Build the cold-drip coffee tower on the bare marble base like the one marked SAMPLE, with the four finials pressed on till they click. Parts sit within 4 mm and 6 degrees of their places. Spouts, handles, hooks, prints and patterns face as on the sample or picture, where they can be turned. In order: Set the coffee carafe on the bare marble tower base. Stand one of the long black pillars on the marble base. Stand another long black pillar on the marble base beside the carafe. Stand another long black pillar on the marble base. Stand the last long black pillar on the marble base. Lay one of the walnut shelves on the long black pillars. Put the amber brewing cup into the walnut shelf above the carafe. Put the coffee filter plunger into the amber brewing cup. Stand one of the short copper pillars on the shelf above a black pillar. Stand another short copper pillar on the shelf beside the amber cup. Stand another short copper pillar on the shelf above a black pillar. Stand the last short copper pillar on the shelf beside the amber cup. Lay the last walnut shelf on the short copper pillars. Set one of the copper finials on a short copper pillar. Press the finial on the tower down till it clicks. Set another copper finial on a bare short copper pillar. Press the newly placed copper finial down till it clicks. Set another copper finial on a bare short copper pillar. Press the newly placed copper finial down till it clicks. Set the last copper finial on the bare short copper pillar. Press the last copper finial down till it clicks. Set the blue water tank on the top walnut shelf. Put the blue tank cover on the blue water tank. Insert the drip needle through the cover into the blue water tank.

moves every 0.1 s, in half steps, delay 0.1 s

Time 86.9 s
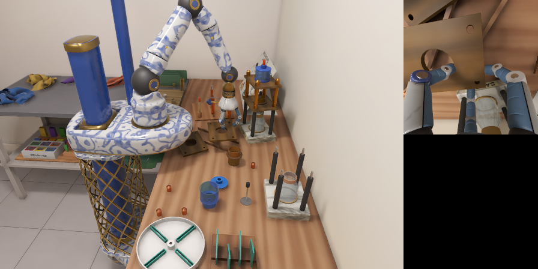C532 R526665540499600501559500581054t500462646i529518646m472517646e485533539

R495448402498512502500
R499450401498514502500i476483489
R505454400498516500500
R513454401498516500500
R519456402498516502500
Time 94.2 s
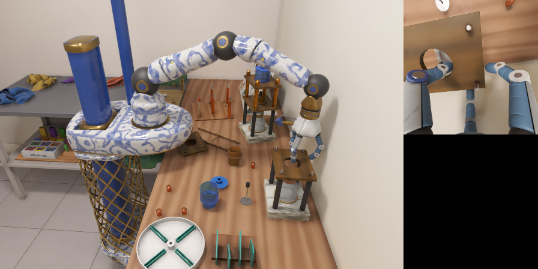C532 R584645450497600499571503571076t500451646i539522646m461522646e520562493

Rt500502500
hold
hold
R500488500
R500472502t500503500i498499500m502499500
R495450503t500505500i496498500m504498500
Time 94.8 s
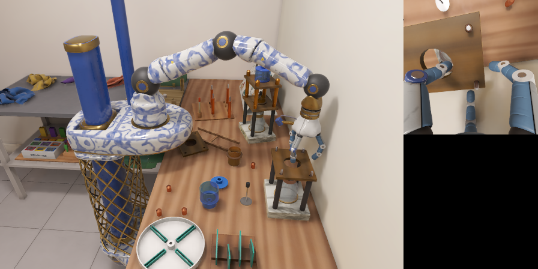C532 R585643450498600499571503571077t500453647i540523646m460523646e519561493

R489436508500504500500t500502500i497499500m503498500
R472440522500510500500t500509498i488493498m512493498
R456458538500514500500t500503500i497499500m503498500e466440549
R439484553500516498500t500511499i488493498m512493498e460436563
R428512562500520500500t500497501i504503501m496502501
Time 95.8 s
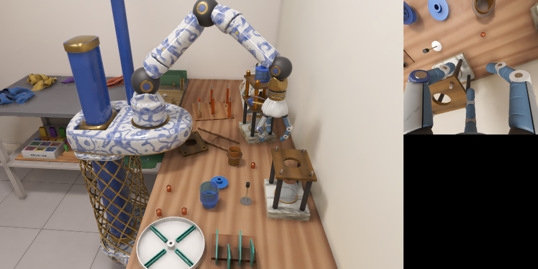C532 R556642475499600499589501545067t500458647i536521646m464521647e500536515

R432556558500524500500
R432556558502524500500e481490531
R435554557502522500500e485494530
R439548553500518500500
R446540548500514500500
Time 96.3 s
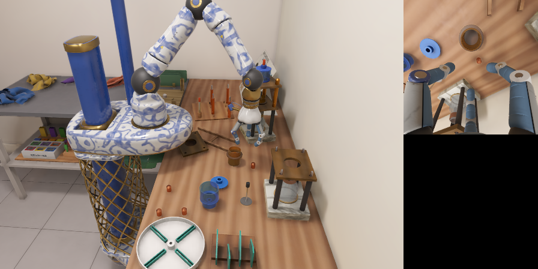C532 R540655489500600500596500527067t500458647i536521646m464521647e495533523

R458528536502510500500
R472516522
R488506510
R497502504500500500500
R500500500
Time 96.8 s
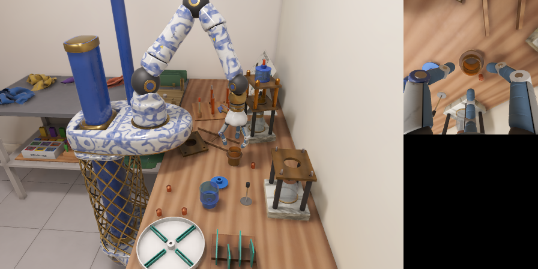C532 R532661496500600500598500521067t500458647i536521646m464521647e493532524

hold
hold
R500512500
R500528502
R500542500
R500548500
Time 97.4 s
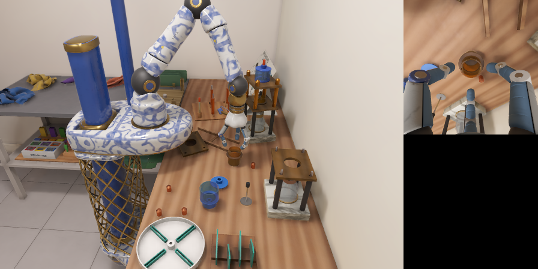C532 R532666496500600500598500521067t500458647i536521646m464521647e497535523

R500542500
R500528500
R500514500
hold
hold
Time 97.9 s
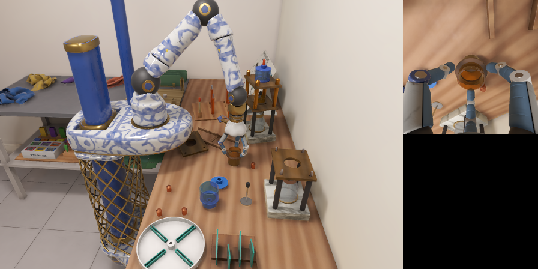C532 R532673496500600500598500522067t500458647i536521646m464521647e502539521

hold
Rt500505500i496497500m504498500
hold
Rt500505500m504498500
Rt500505500i496498500m504497500
Rt500505500i496498500m504497500
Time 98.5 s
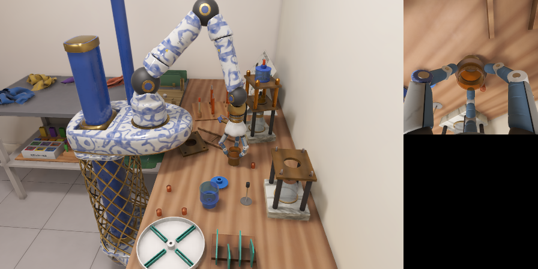C532 R532673496500600500598500521055t500465647i531518646m469518647e502539521

Rt500505500m504497500
Rt500505500i497498500m504498500
Rt500500499i500500501m500501500
Rt500504499i495497499m506497498
Rt500508497i490494496m511493496
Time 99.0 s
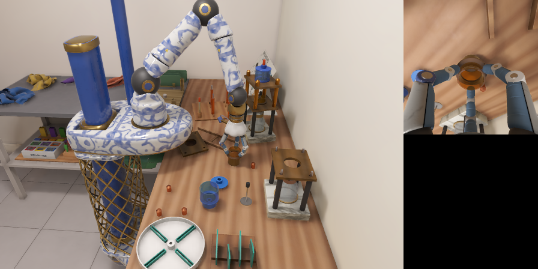C532 R532673496500600500598500521050t500468646i529517647m472517646e502539521

Rt500512497i486492495m515491495
Rm514491495
Rm513492495
hold
hold
R500486500
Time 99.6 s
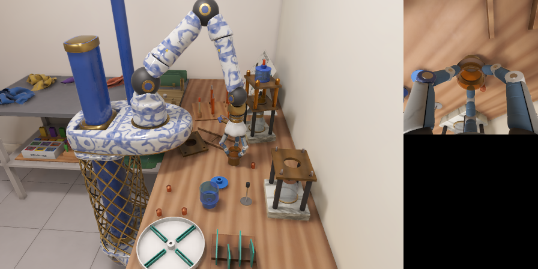C532 R532673496500600500598500521048t500469647i528517646m472516646e502539521

R500470500e479486515
R502444498500498500500e464472521
R505422493500496500500e449462514
R510406485500492500500e443458505
R516400476500490502500
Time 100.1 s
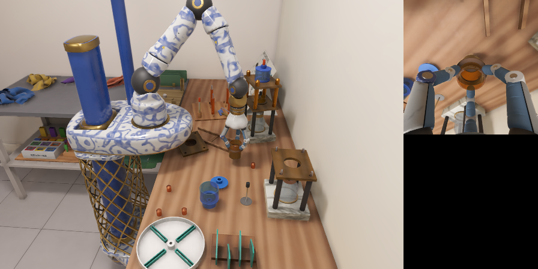C532 R533657495500600500597500525048t500469647i528517646m472516646e491531524

R526400465500488502500
R531406458500488500500
R536410449500486500500
R541416442498486502500
R548426435498484502500
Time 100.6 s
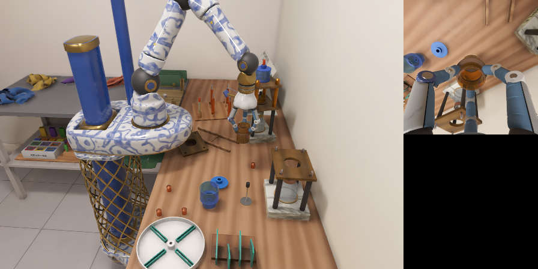C532 R541632483500600500593500536048t500469647i528517646m472516646e484525518

R551434429500484500500e532514479
R554442423500484500500e542522474
R556452424498484500500
R559460418498484500500
R559470416500486500500
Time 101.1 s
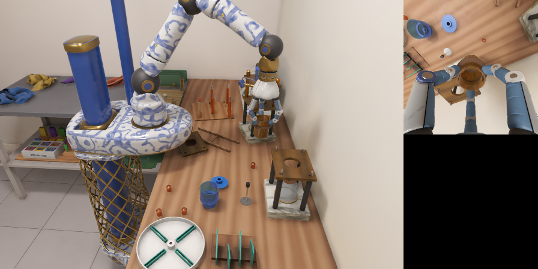C532 R555618465500600500588501548048t500469647i528517646m472516646e495531509

R562482414500486500500
R561494416500488500500
R556512424498490498500
R548528435498492498500
R531532456498494498500
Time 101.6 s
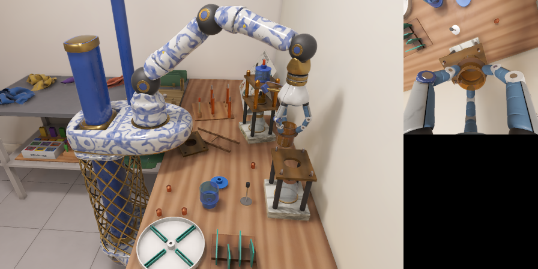C532 R572617441499600500582501558048t500469647i528517646m472516646e510547492

R517526478500496498500
R507512495
R500504498
R500500500
hold
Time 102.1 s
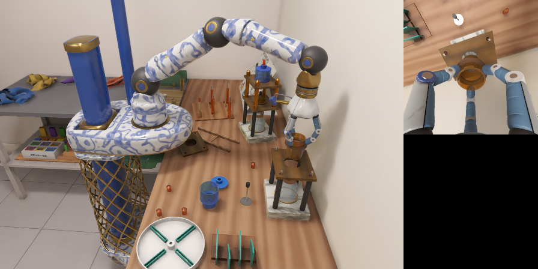C532 R574621438500600500581500559048t500469647i528517646m472516646e512550489

hold
hold
R500510500498500500500
R500520498e507508509
R500526498498500500500
R500528498
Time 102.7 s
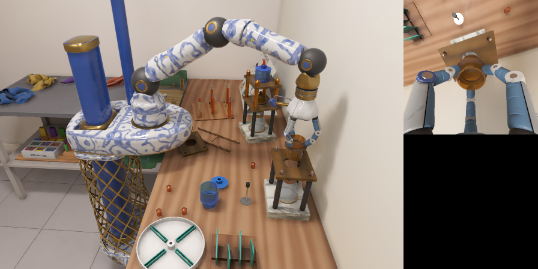C532 R574624438500600499581501559048t500469647i528517646m472516646e513551490

R500526500
R500522500t500511496i487491495
R500528500
R500536500
R500538500
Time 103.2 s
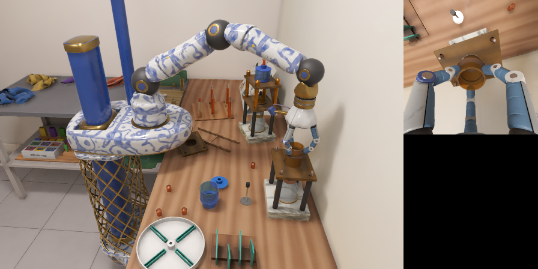C532 R574631438500600499581501559048t500469646i528516646m472516646e514553490

R500534500
R498526500
R498518500
R500510500
hold
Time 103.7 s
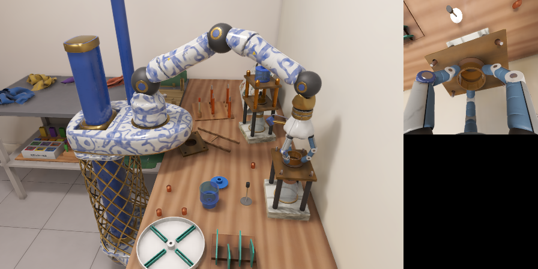C532 R574639438500600499581501559048t500469646i528516646m472516646e515555490

hold
Rt500508497i490494497m509494497
Rt500503499i497498499m503498499
Rt500499500i501500500m500501500
Rt500499500i501501500m499501500
Rt500498500i501501500m499501500
Rt500498500i502501500m498501500
Rt500494500i505503500m495503500
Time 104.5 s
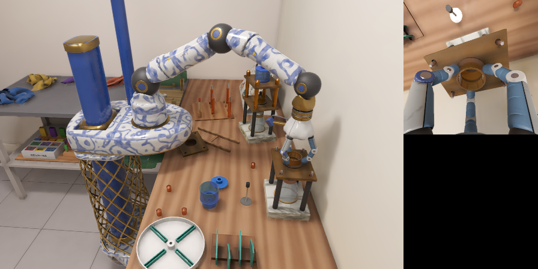C532 R574639438500600499581501559052t500466646i530518646m470517646e515555490

Rt500493500i506503500m494503500
Rt500494500
hold
hold
Rm499501500
hold
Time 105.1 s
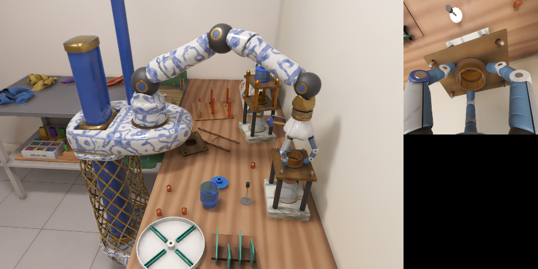C532 R574639438500600499581501559067t500458646i536521646m464521646e515555490

hold
R500486500
R498470500t500502500i498499500m502499500
R488454500500502500500t500508500i493496500m507496500
R472446500500504500500t500512500i490495500m510494500
R439458499500510500500t500512500i490495500m510494500e468448523
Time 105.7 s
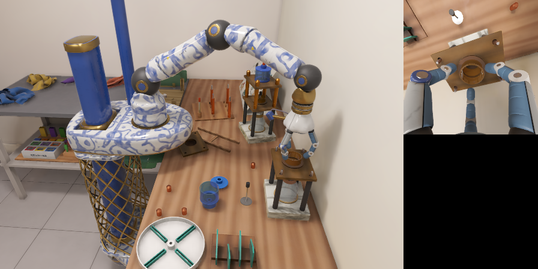C532 R572631438500600499581501558054t500466646i530518646m470518646e512550491

R411480499500514500500t500512500i491495500m510494500e459440530
R399512499502518500500t500505500i492495500m504498500e458448524
R399540497502522500500t500504500i497498500m504498500e467462515
R411564497502522500500t500501500m501499500e483482507
R430580497500522502500t500504499i497498499m505497499e500500498
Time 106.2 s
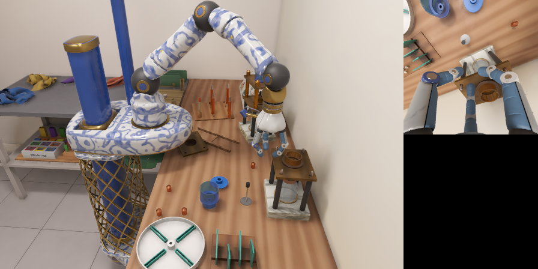C532 R545638438501600500591499542033t500477646i521513646m478513646e503538497

R450588498500520502500t500501500i499499500m501499500e514516490
R464584499500516502500t500502499i498498499m503498499e520524487
R480562499t500506498i493496497m507496497e518522489
R490540500500504500500t500501500i499500500m501500500e513516492
R498518502t500503499i496498499m504498499
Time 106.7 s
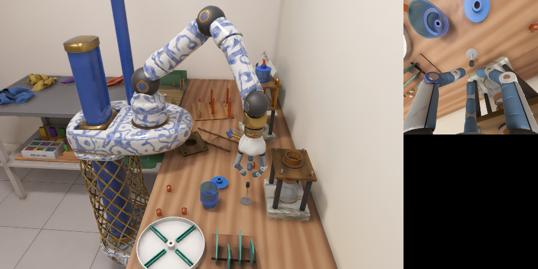C532 R538656438500600500595500532022t500481645i517510645m484510645e507543494

R500506500t500496501i503502502m497502502
R500500500
Rt500496502
Rm498501501
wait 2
R502512502
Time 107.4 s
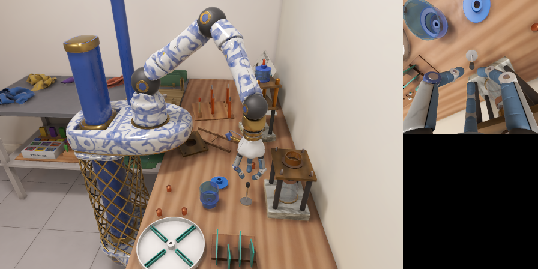C532 R538656438500600500595500532029t500477647i519511646m481511647e507543494

R501526504
R499540504
R500548502
R500542502
R500528502
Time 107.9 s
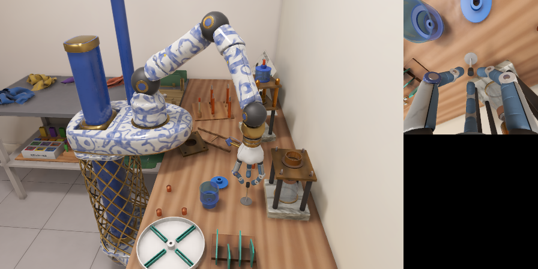C532 R539665438500600500595500532029t500477647i519511646m481511647e511548491

R500512500
R500504500
hold
hold
Rt500504500i499499501m503498500
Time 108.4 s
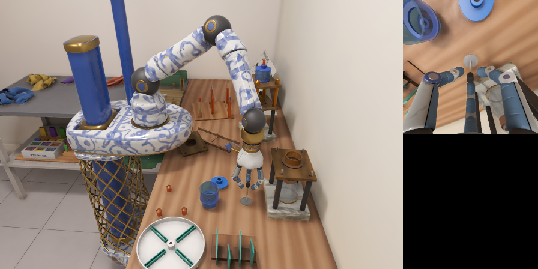C532 R539668439500600500595500532029t500477647i519511646m481511647e511549491

Rt500506500i497498501m505497500
Rt500506499i496498500
Rt500506500i495497500m505497500
Rt500505500i495497500m505497500
Rt500505500i495497500m505497500
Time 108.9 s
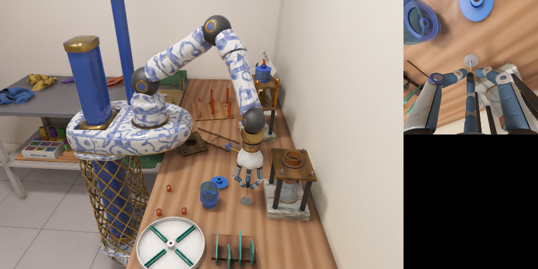C532 R539668439500600500595500532015t500486647i514508647m487508647e511549491

Ri495497500m501499500
Rt500500499i495497499
Rt500505498i495497497m507496496
Rt500508496i492495494m512493493
Rt500509496i491495494m513493493
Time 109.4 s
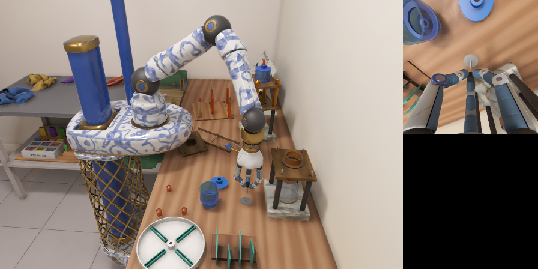C532 R539668439500600500595500532009t500488647i511506647m488507647e511549491

hold
Ri491496495m511493494
hold
Rm510492494
R500498500
R500486500
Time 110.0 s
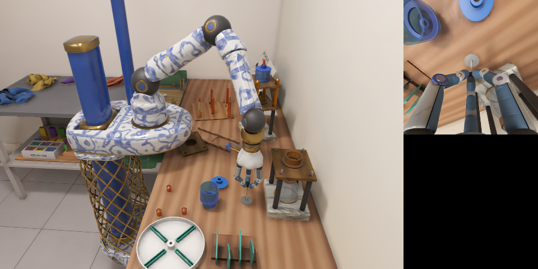C532 R539668439500600500595500532009t500488646i511506646m489507647e511549491

R500472500
R500454500
R500436500e481472521
R502416500500498500500
R506404501500496500500t500509496i489496495m512491494
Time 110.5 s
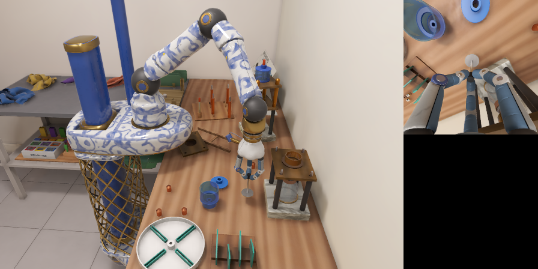C532 R539653439500600500594500533009t500488646i511506646m489507647e506542495

R512396500500492500500t500510495i488495494m513490492
R518396501502492502500t500511494i487494493m514490491
R526394502502490502500e478478515
R536400501500488500500
R548404501500488500500
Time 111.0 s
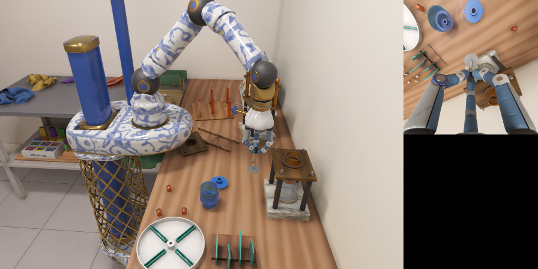C532 R546623439500600499591500542008t500488646i511506646m489507647e498534499

R560412503500490500500
R574428503500490500500
R587444503500490500500
R591468502502490500500
R587490503502492500500
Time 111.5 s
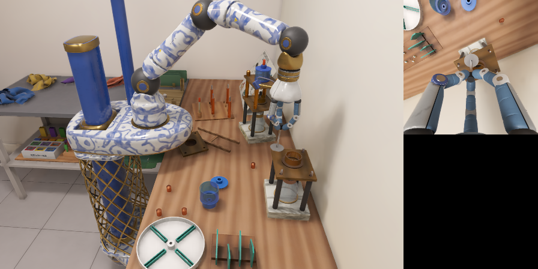C532 R565607439500600499587500549008t500488646i511506646m489507647e505540494

R562506501
R538514502500498498500i486495493m514489491
R518510501500498498500
hold
hold
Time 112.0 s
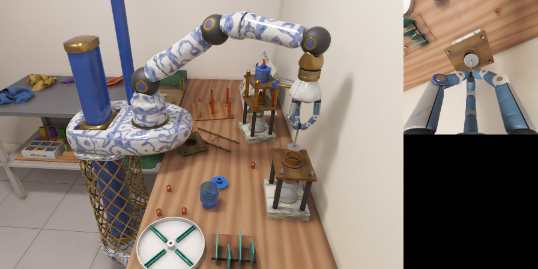C532 R574609439500600500586500551008t500488646i510506646m489507647e510548489

Rt500509496i489496494m512490493
Rt500507497i491497496m510491494
hold
hold
R498510498498500498500i491497495
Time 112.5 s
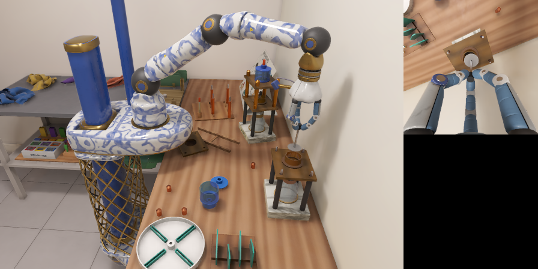C532 R574609439500600500586500551009t500488647i510506646m489506647e510548489

R499520496496500497500e504500515
R499524496496500499500
R500526498496500499500
R500526498
R500522500
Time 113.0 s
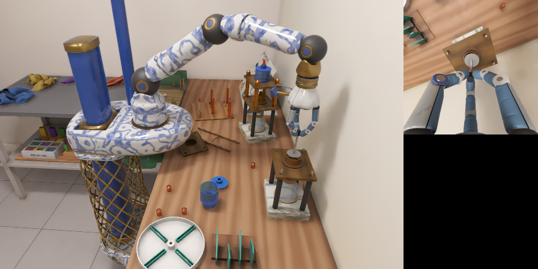C532 R574615438501600497586501551009t500488647i510507646m488506647e511548492

R500530500
R500540500
R500546500i492496496m511492493
R500544500
R500540500
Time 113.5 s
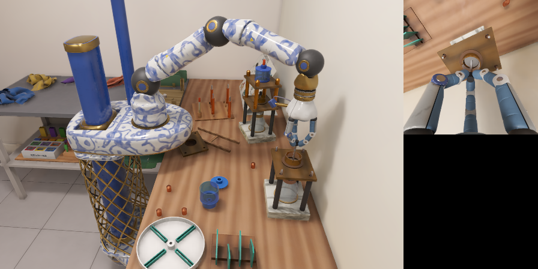C532 R574626438501600497586501551009t500488647i510506646m489506647e513551493

R500536500
R500528500
R500520500
hold
R498502500
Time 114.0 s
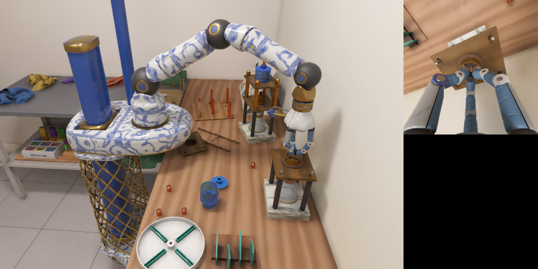C532 R574633438501600497586501551009t500488647i510506646m489506647e514552492

Rt499509495i491495495m512491492
Rt499510495m513491492
Rt499508496i492496496m510492494
Rt500502499i497498499m503497498
Rt500499500i501500500m499500500
Rt500498500i501501500m499500500
Rt500498500i502501500m499501500
Rt500498500i502501500m498501500
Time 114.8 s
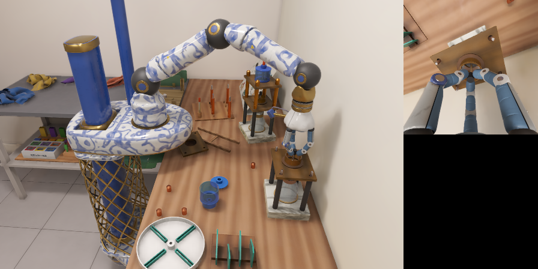C532 R574633438501600497586501551013t500486647i512507646m487507647e514552493

Rt500495500i505503500m495503500
Rt500492500i507504500m494504499
Rt500494500
hold
hold
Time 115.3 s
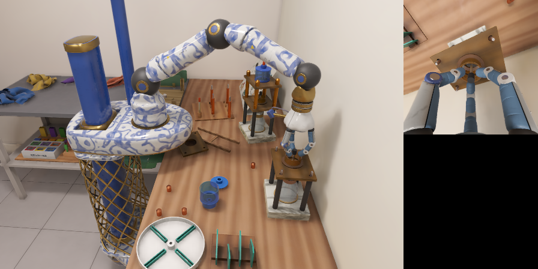C532 R574633438501600497586501551028t500478647i519511646m481511646e514552493

hold
R500486500
R498472502t500498500i501500500m499501500
R488464514
R475462533e478462535
